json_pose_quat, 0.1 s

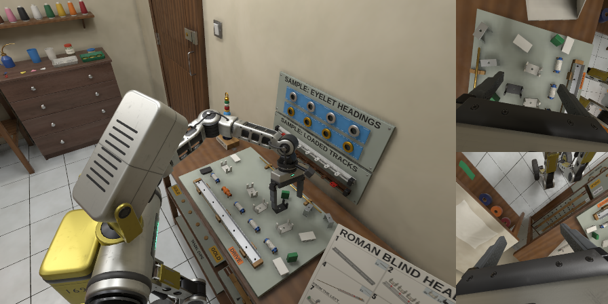R 270 -300 315, 0 0 -100, 0 100 0, 110. L 525 193 151, 3 -33 -94, -91 -40 11, 110. Base. Camera 259 -367 862, 8 77 -64, 99 -11 -1
{"right": {"position": [0.270, -0.300, 0.315], "rotation": [0.000, 0.000, 1.000, 0.000], "gripper": 0.110}, "left": {"position": [0.525, 0.193, 0.151], "rotation": [0.133, 0.832, -0.529, 0.102], "gripper": 0.110}, "base": [0.000, 0.000, 0.000]}

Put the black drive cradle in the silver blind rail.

{"left": {"position": [0.528, 0.219, 0.143], "rotation": [0.071, 0.830, -0.550, 0.057]}}
